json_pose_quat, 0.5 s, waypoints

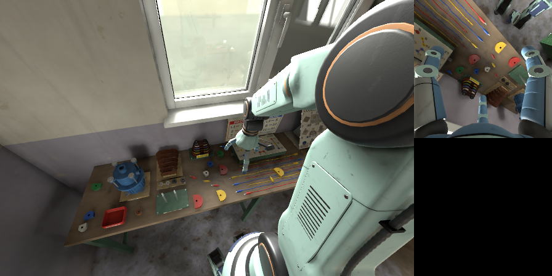R 317 -136 1022, 0 0 -100, 0 100 0, 142, tips 0 -82 147, 71 41 147, -71 41 147. Base. Head -26 46. Camera 46 175 1529, 63 -30 -72, -44 -90 0
{"arm": {"position": [0.317, -0.136, 1.022], "rotation": [0.000, 0.000, -1.000, 0.000], "gripper": 0.142, "thumb": [0.000, -0.082, 0.147], "index": [0.071, 0.041, 0.147], "middle": [-0.071, 0.041, 0.147]}, "base": [0.000, 0.000, 0.000], "head": [-0.451, 0.800]}

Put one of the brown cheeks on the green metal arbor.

{"arm": {"position": [0.317, -0.136, 0.921], "rotation": [0.002, 0.000, -1.000, 0.000]}}
